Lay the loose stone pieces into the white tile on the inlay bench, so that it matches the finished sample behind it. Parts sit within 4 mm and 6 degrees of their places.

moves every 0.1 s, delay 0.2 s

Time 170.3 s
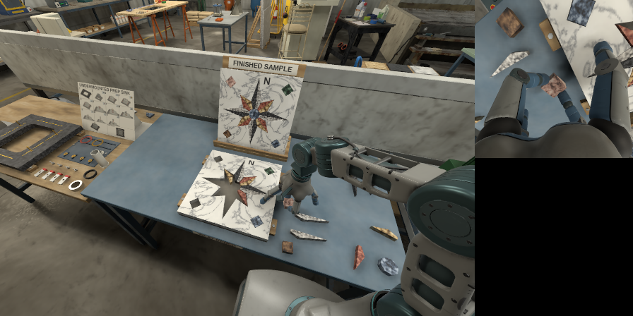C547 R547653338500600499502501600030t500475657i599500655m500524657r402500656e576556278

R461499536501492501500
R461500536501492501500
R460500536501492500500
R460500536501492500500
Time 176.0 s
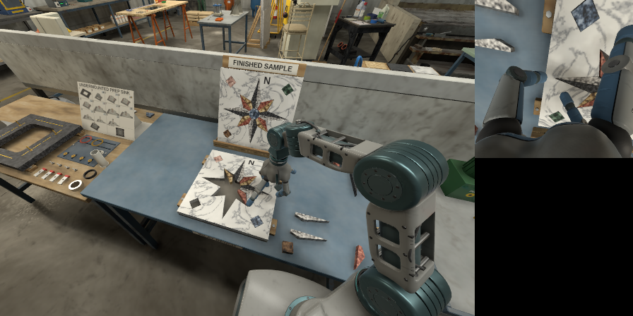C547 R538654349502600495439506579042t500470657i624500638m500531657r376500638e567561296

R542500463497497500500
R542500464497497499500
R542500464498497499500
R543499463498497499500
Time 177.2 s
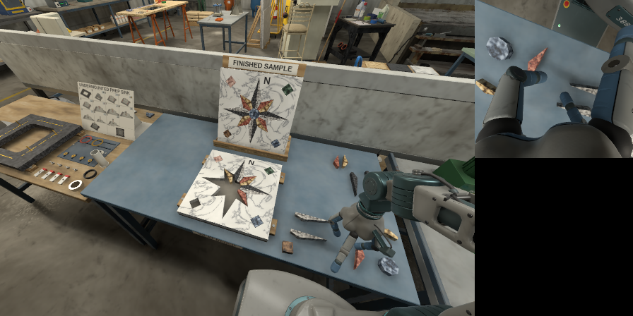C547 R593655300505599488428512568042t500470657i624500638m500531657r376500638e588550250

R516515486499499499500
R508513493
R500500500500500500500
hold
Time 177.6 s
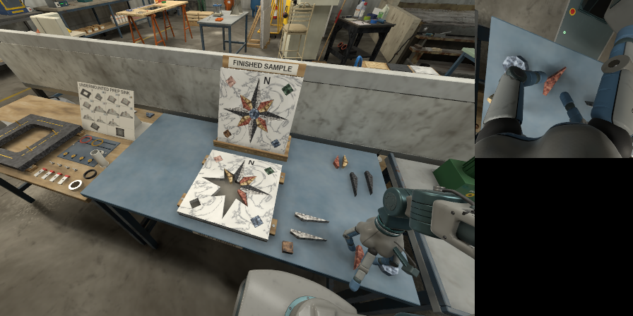C547 R602661291505599486426513566042t500470657i624500638m500531657r376500638e589550246

hold
hold
hold
R500500501500499500500
R505501506502495501500
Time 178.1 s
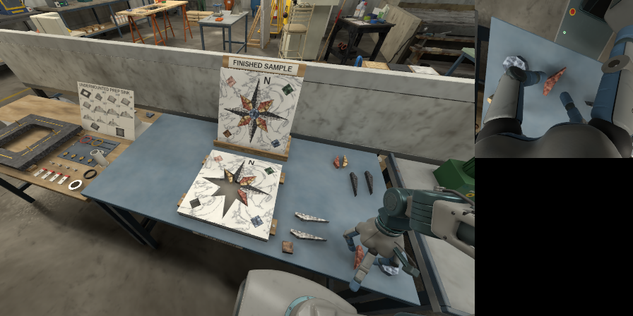C547 R601660292505599486426513566042t500470657i624500638m500531657r376500638e589550246

R510503510504489502500
R510505509505484503500
R507506507506481504500
R504505504507480504500
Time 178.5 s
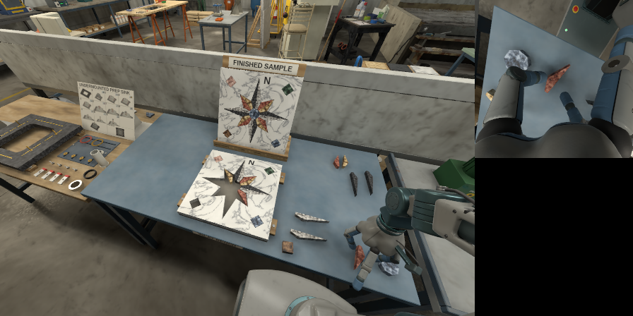C547 R603660294504599489422511562042t500470657i624500638m500531657r376500638e589550247

R502504501506482503500
R500502500504490501500
R499501500502497500500
hold
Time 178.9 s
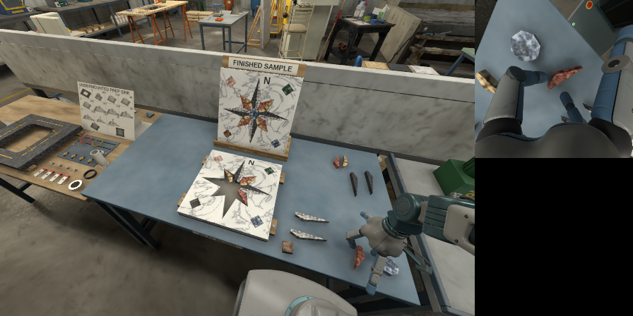C547 R605663297500600499407501536042t500470657i624500638m500531657r376500638e590550245

hold
R501506500499500501500t500504500m500495500
R502511500
R501510501m500495500
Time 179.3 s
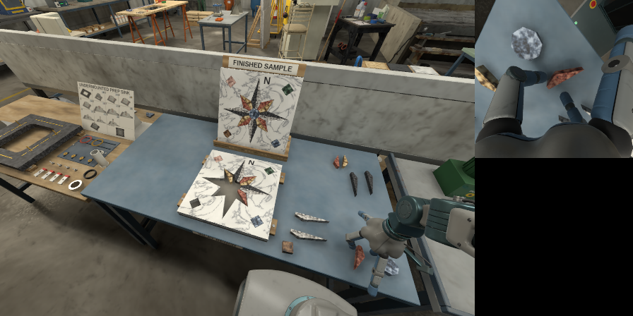C547 R605663296500600501406500533042t500470657i624500638m500531657r376500638e590550244

R500507500t500504500m500495500
Rm500495500
Rt500504500m500495500
Rt500504500m500495500
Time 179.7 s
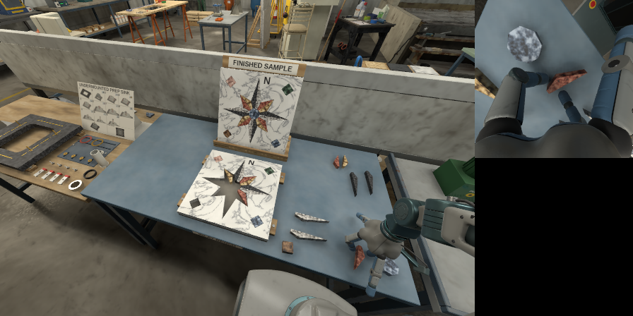C547 R606667297499600500406499533034t500473657i624500638m500526657r376500638e591551248

Rt500504500m500495500
Rt500504500m500495500
Rt500504500m500495500
Rt500504501m500495500
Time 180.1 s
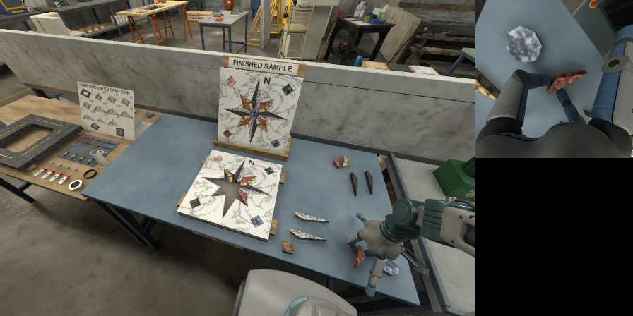C547 R606667297499600500406499533022t500479657i624500638m500520658r376500638e591551248

Rt500504501m500495500
Rt500501500m500498499
R500500501t500503497i499500501m500493496r501500501
R499501507t500506495i495500504m500489493r505500505
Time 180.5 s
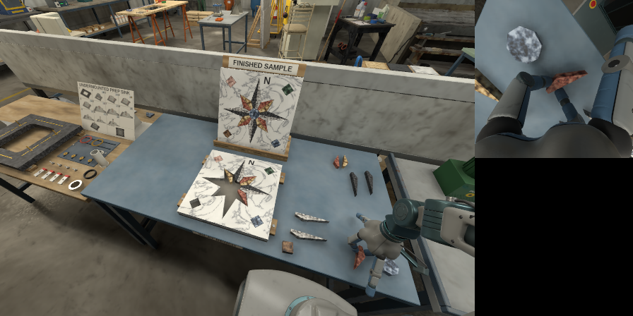C547 R606667297499600500406499533014t500483658i624500638m500516658r376500638e591551248

R497500514i493500506r507500506
R496500517t500507497i493500506m500490495r507500506
R497500516i493500505m500490495r507500506
R498500510i493500505r507500505
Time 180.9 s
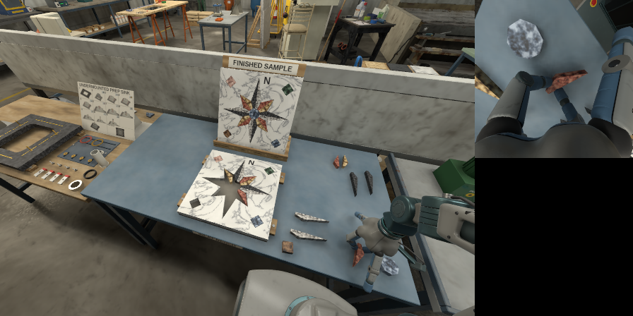C547 R605667300499600500406499533012t500483656i620500642m500514657r380500642e591551251

Rt500507497i493500505m500489495r506500505
Ri493500505r505500504
Ri493500505r505500504
Rt500505498i495500503m500491496r502500501
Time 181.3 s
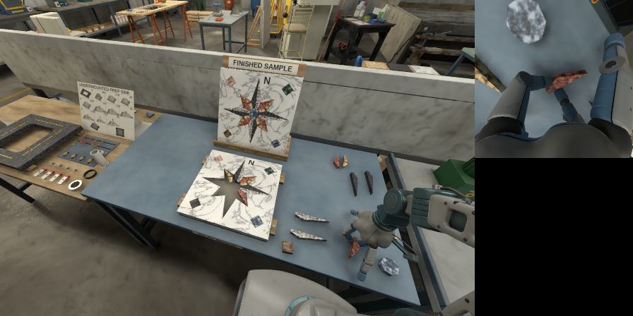C547 R604668304499600500406500533012t500483657i612500648m500514657r388500648e592551254

R500499500t500502499i501500499m500497498r499500499
Rt500499500i505500497m500501500r497500498
R500499500t500497500m500503500
R500498500t500495500i503500498m500505500
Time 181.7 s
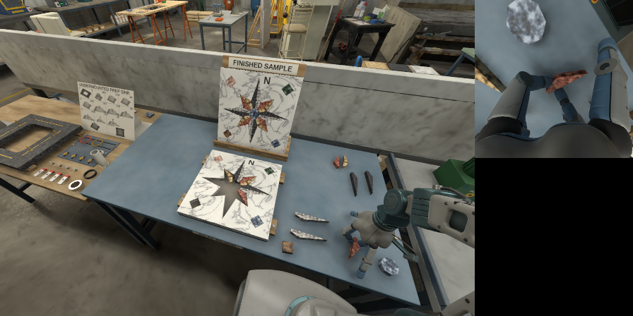C547 R604667304499600500406499533012t500483657i606500652m500514657r391500651e592551254

R500494500t500488500i507500495m500513500r494500495
R500490500t500492500m500511500r490500492
R500489500i508500493r490500492
R500491499499501500500i507500494r492500493
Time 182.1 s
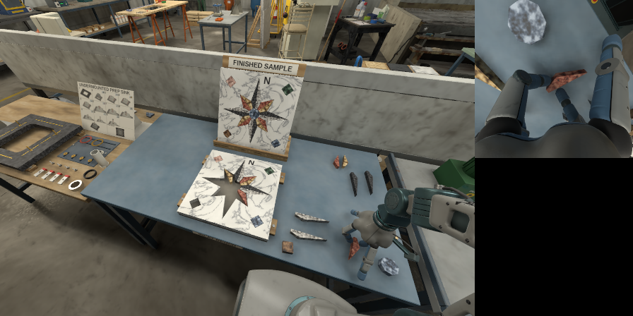C547 R604666304499600500406499533024t500477657i612500648m500520657r388500648e592551253

R498495496499507500500i506500495
R496498493500513500500i505500495r497500497
R495499491500517500500
R495500490500519500500
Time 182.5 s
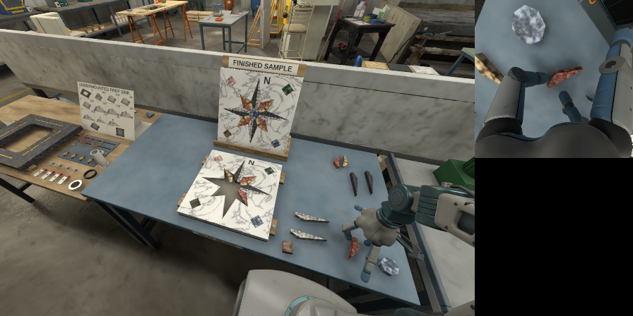C547 R604662303499600499407500537037t500472657i621500641m500528657r378500640e591551250

R495501491500517500500
R496501493500514500500
R497502495500509500500
R499502498500505500500
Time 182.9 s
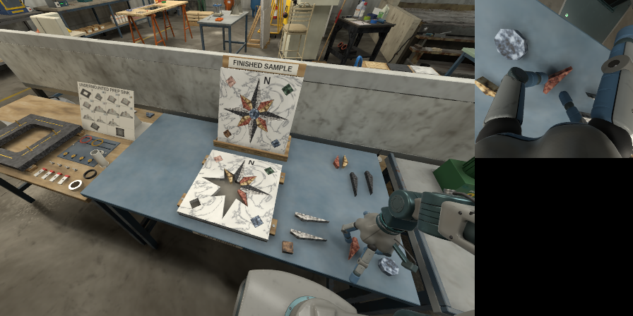C547 R602662300500600500418500558037t500472657i624500639m500528657r376500638e590550246

hold
hold
hold
R500506499500502500500t500504500m500495500e501503502
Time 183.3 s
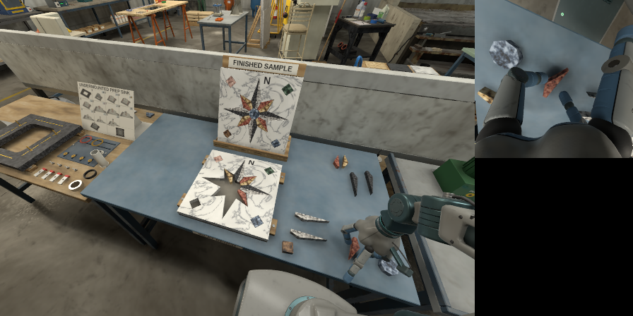C547 R601663298500600500426500567037t500472657i624500638m500528657r376500638e589550245

R500511499500503500500e501505505
R500511499m500495500
R500507501t500504500m500495500
Rt500504501m500495500
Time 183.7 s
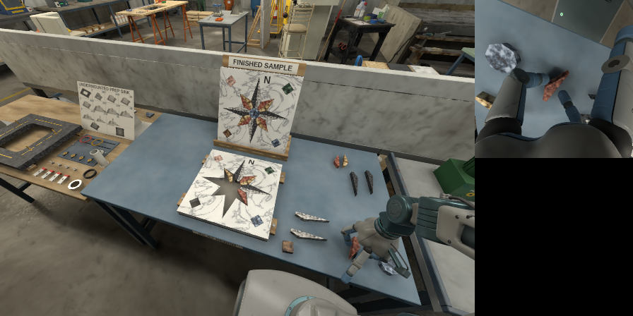C547 R601665298500600500428500569030t500476657i624500638m500524657r376500638e590550247

R500501500t500504500m500495500
Rt500505500m500495500
Rt500505500m500495500
Rt500505500m500495500
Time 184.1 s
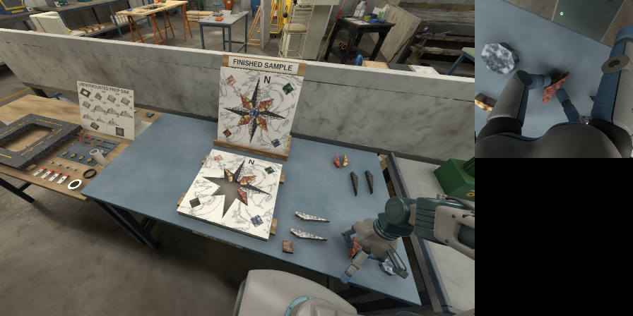C547 R601666298500600500428500569020t500480657i624500638m500519658r376500638e590550248

Rt500501500m500499500
Rt500503498m500494497r501500501
Rt500506496i497500503m500489494r505500504
R500499500t500509495i493500506m500486492r507500506
R500497500i493500506r507500505
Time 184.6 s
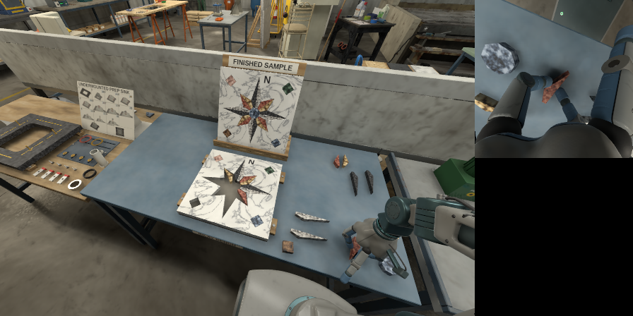C547 R601666298500600500428500569014t500483658i624500638m500516658r376500638e590550248

R500494500i493500506m500486493r507500505
R499489500i493500505r507500505
R498480501500501500500t500509496i493500505m500486493r507500505
R494474504500504500500i493500505m500485492r507500505
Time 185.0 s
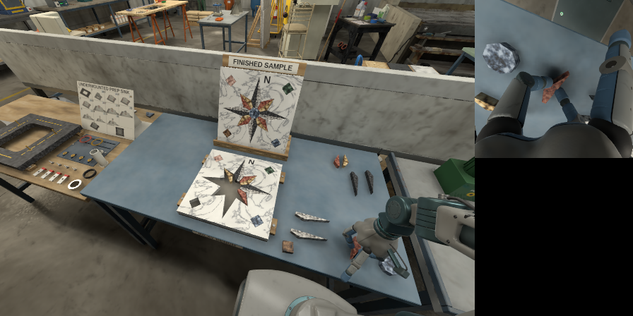C547 R601665298500600500428500569012t500484657i617500644m500515657r384500644e590550247

R480475512500511500500i493500505r507500504
R466480521499518500500i494500504r507500504
R458488528499522500500i498500501r507500504
R455495530500524500500e495499529
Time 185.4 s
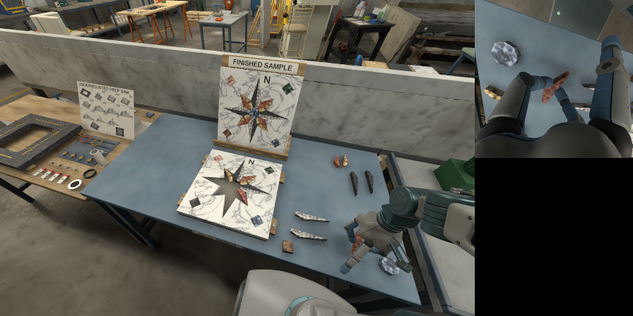C547 R597655300500600500434500575012t500484657i609500650m500515657r392500650e588550241

R454499530500526501500i500500499r505500503
R453501528500526501500i497500501r505500503
R453501531500525501500i495500503
R453500530501526500500i493500504
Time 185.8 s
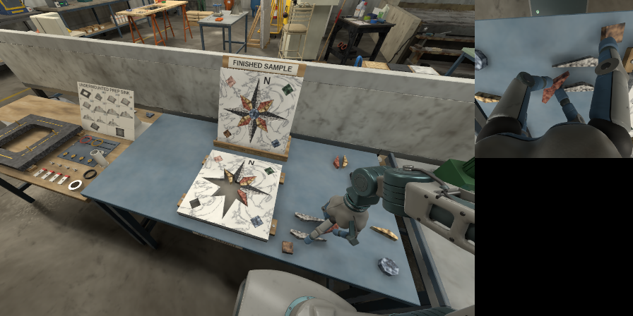C547 R578653313500600499464501593012t500484657i606500652m500515657r399500654e587551253

R453500529501526500500
R454500530501525501500
R454500530500525501500
R454500530500526500500e477513533
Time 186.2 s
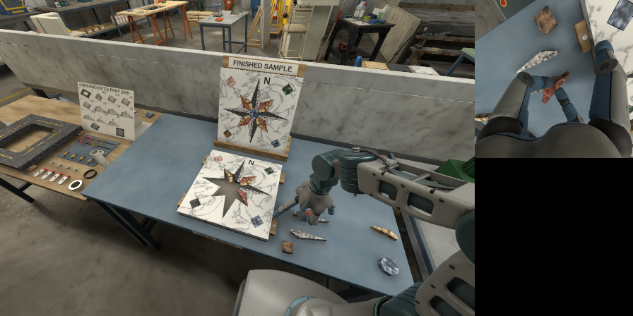C547 R558653326501600499502501600012t500484657i600500655m500515657r403500656e581553268

R454500530501526500500
R454500529501526500500
R454500530501525501500
R453500530501525501500
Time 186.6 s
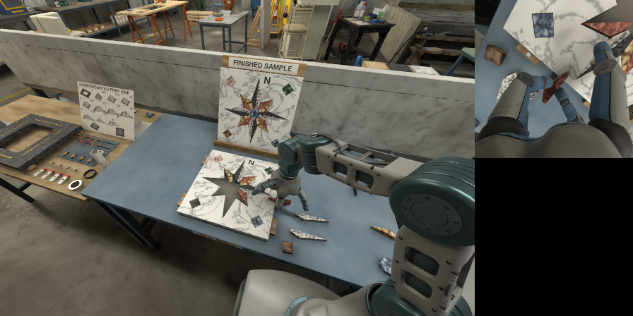C547 R538653339501600499540501592012t500484657i599500656m500515657r403500656e571558284

R454500529500526500500
R454500530500526500500
R454501530501525500500
R455501528501524500500e468520528
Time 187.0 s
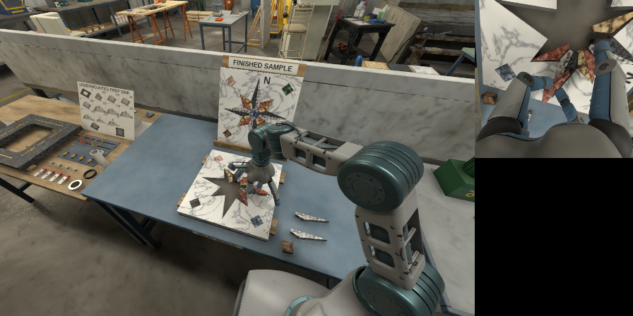C547 R518653353500600499572501570012t500484657i599500656m500515657r403500656e558564299

R459503525501522501500e471520525
R466505522501519501500e474517522
R473506518501515500500e478513516
R480507513501511500500e482512513
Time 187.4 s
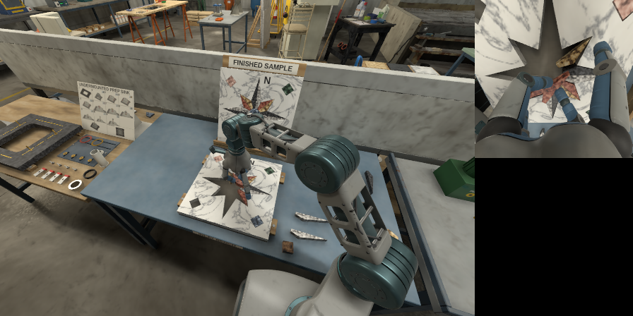C547 R499654365500600499592500540012t500484657i599500656m500515657r403500656e544572313

R488507508501507500500
R495506504
R498504501
hold
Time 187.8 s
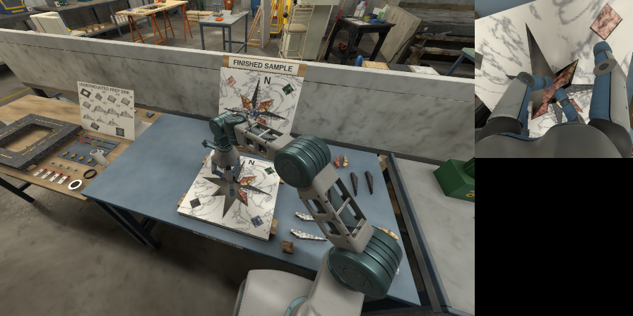C547 R490657371500600499597500523012t500484657i599500656m500515657r403500656e536578319

hold
hold
R501501500500501500500
R501503499500501499500
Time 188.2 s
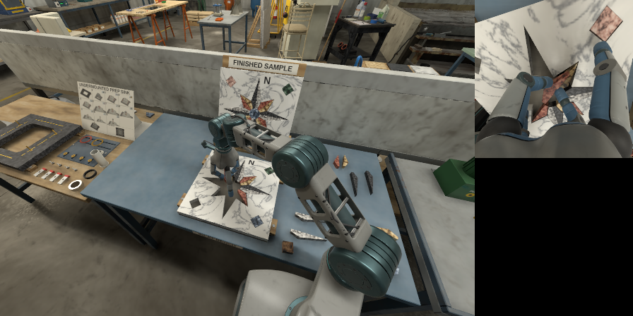C547 R489658372500600500597500523012t500484657i599500656m500515657r403500656e536578319

R501505499
R500505499
R500505500
R500504501
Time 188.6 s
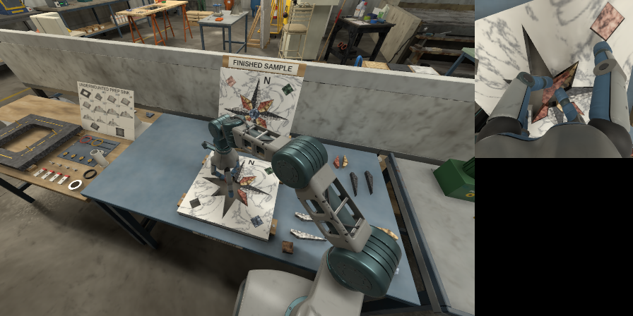C547 R489659372501600500598499522012t500484657i599500656m500515657r403500656e535579319

R500502503
R500500506500499500500
R499500510
R499500512501498500500
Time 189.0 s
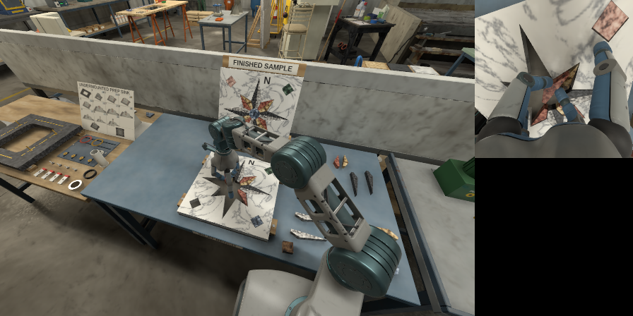C547 R489661372501600500598499522012t500484657i599500656m500515657r403500656e535579320

R499500511
R499499508500499500500
R500499504500499500500
R500500501
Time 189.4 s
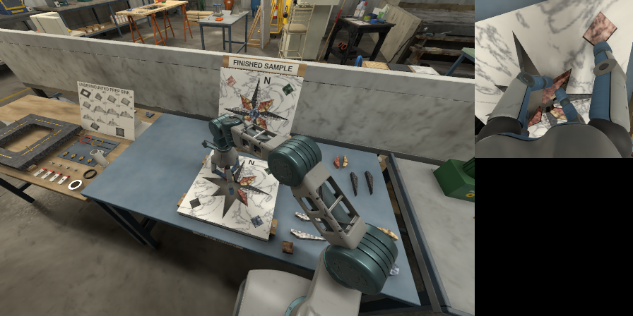C547 R489661377501600500597499524012t500484657i599500656m500515657r403500656e534581323

hold
hold
Rt500506497m500489494
Rt500502499m500496498
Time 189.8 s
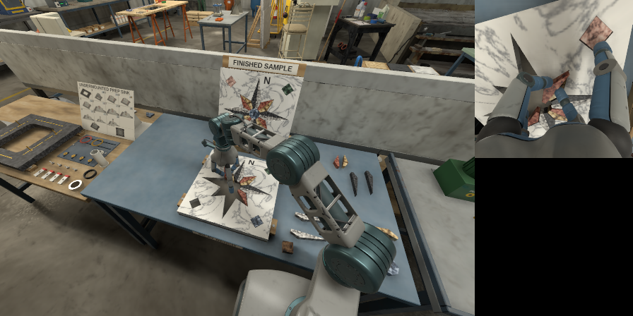C547 R489661378501600500597499525012t500484657i599500656m500515657r403500656e533581323

R501498500t500499500m500501500
R500497500t500497500m500503500
R501495500t500495500m500505500
R502492498500499500500t500489500i512500493m500512500r487500493
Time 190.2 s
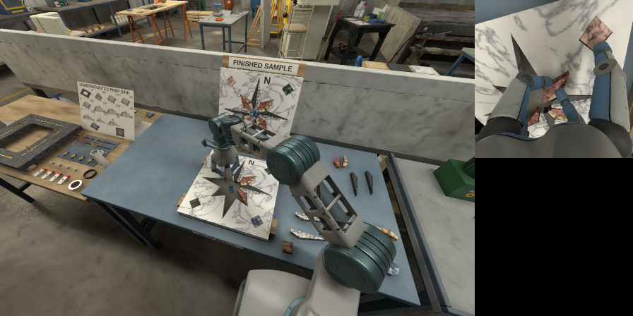C547 R489661378501600500597499525015t500483657i599500656m500517658r403500656e533581323

R510489494500496500500t500491500i515500491m500510500r480500488
R520489488500493500500i515500491r480500487
R531492482500489500500i514500490r485500489
R538495477499485500500i511500491r491500492
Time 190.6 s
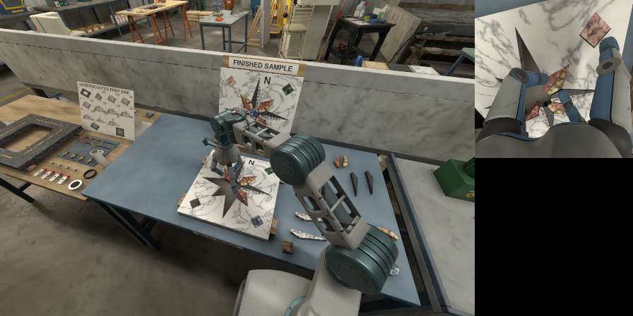C547 R492657376501600501596499529035t500473657i609500650m500526657r389500649e535579322

R543497474499483500500r494500495
R545499473499483500500i505500495
R546500473499483500500t500500501r498500498e533487471
R545500473499483500500
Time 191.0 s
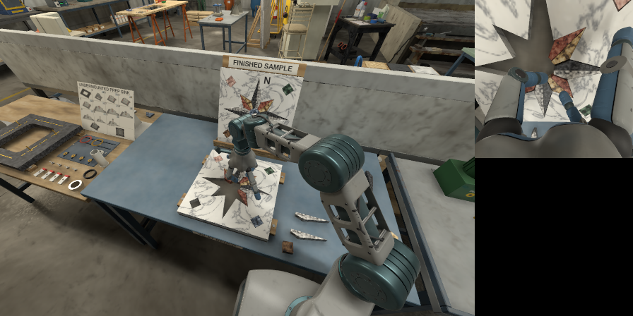C547 R508655366501600501587499550037t500472657i622500640m500528657r378500640e548571312

R545499472499483500500
R545500473499483500500
R545500473499483500500
R545500473499483500500
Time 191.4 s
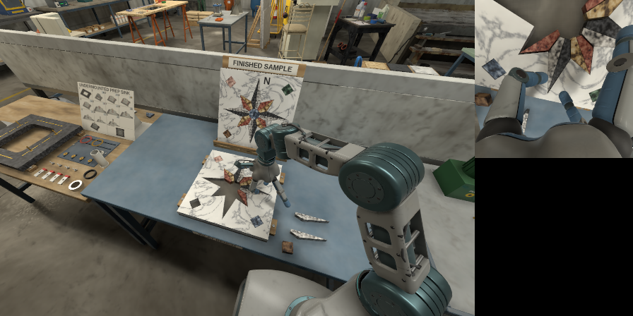C547 R528656353500600501571499571037t500472658i624500638m500528657r376500638e562565298

R545500473499483499500
R545500473500483499500
R544501474500483500500
R543503474499484500500
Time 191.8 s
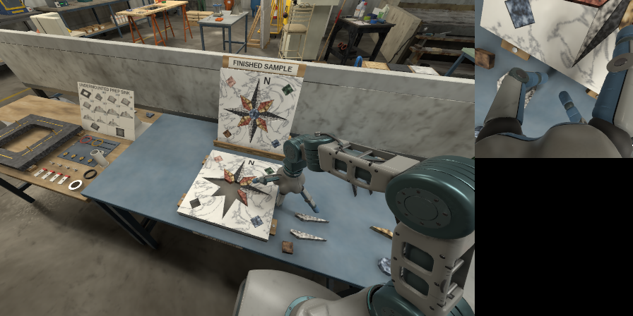C547 R547656341500600500550499587037t500472658i624500638m500528657r376500638e573558284

R538506478499486500500
R532509482499488500500
R524511486499491499500
R516513490500494499500
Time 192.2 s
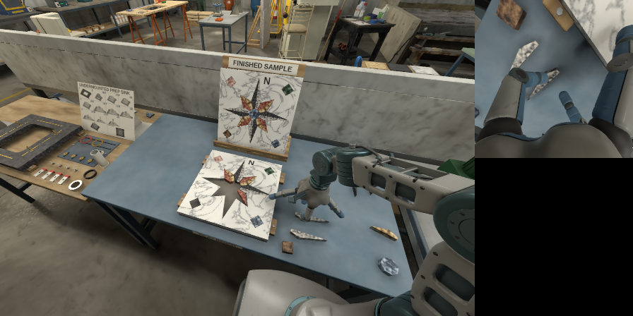C547 R563657331500600501531500595037t500472658i624500638m500528657r376500638e581554272

R508511495500497500500e501504498
R503508498
hold
R500501500
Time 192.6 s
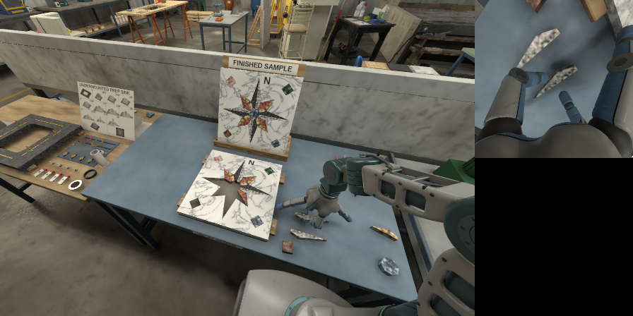C547 R571662327500600500521500598037t500472658i624500638m500528657r376500638e583555269

hold
hold
R500506500t500506500m500495500
R500512500500499500500
R500511500t500506499m500495500
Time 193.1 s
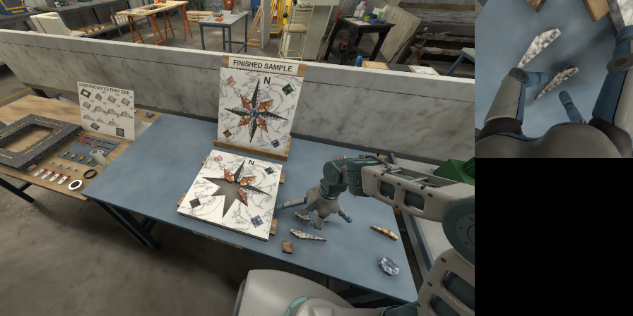C547 R571663326500600500521500598037t500472658i624500638m500528657r376500638e583555270

R500507500t500506499m500495500
Rt500506500m500495500
R500501500m500495500
Rt500505500m500495500
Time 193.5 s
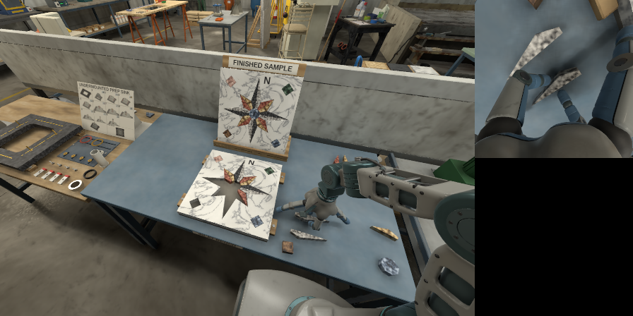C547 R571667326500600500520500598024t500479657i624500638m500522657r376500638e583556272

Rt500505500m500495500
Rt500502500m500499500
Rt500504498i499500501m500494497r501500500
R501499500t500507495i497500503m500488493r504500503
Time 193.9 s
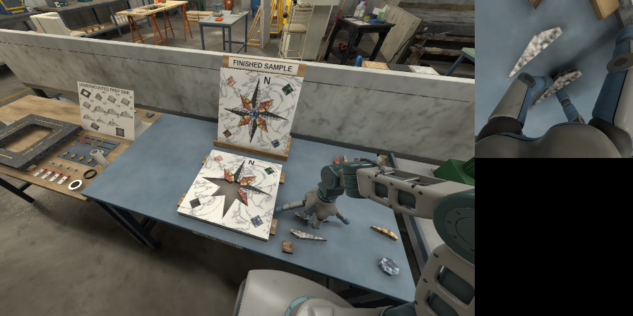C547 R571667326500600500520500598014t500485658i624500638m500518658r376500638e583556272

R500498500t500510494i494500505m500484491r507500506
R500494500t500509495i493500505r507500505
R500489500i493500505m500485492r507500505
R499481501500499500500i493500505r507500505
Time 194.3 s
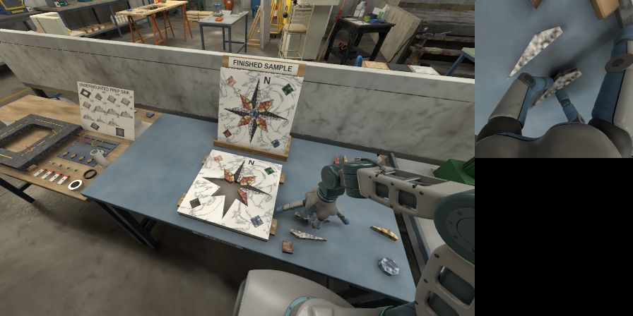C547 R571667326500600500520500598012t500486657i622500640m500517657r378500640e583556272

R495474502500496500500i494500505r507500505
R485475507500486499500i494500504r507500505
R476480512500476499500i493500504r507500505
R470488514499471500500i493500504r507500504
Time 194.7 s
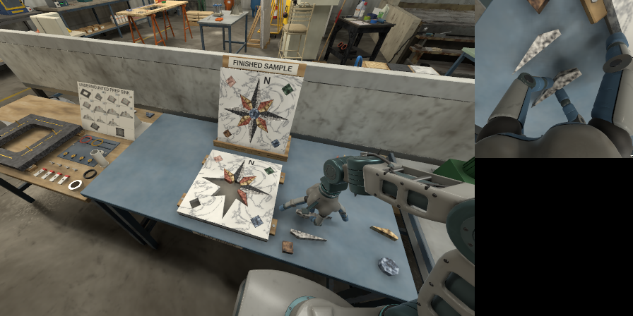C547 R570659327500600500517500598012t500486657i613500646m500516657r388500647e583554268

R468494514499469500500i494500504r508500504
R468498515500469500500r508500504
R468500516500469501500i495500503r506500503
R468500515500469501500i494500503
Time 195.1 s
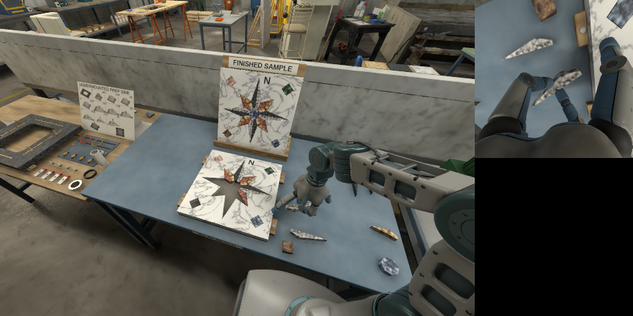C547 R558653332500600500477501597012t500486657i605500651m500516657r396500653e580554273

R468500514501469500500
R468500514501469500500
R469500515500469500500e483509519
R469500515500469500500e483510517
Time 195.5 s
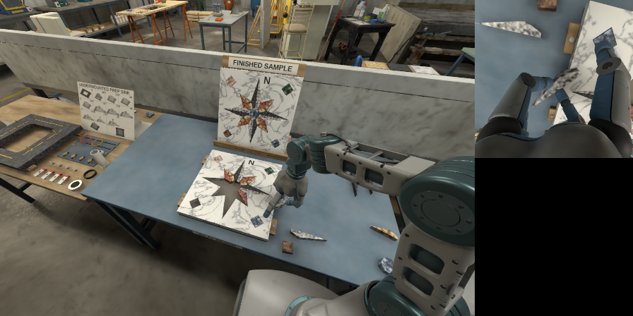C547 R544653339500600500435500576012t500486657i600500655m500516657r402500655e574556282

R468499514500469500500
R468499515500469501500
R468500516501469501500
R469500515501469500500
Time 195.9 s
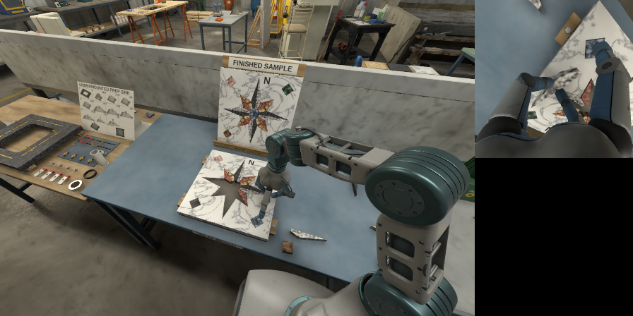C547 R532653345500600500410501543012t500486657i599500655m500516657r402500655e566559291

R468500514500469500500
R468500515500469500500
R469500515501469501500
R468500514501469501500
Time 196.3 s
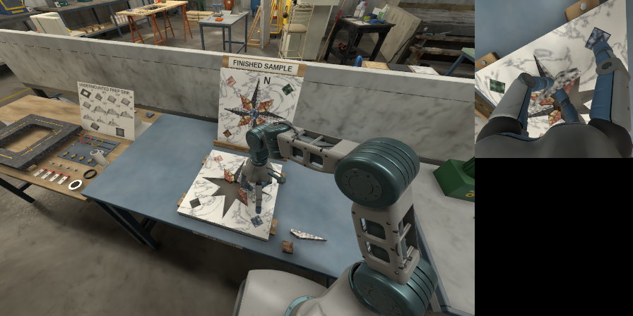C547 R517653353500600499400500491012t500486657i599500655m500516657r402500655e558563300

R468500514500469500500
R468500515500469500500
R468500515501469501500
R469501514501470501500e478516515
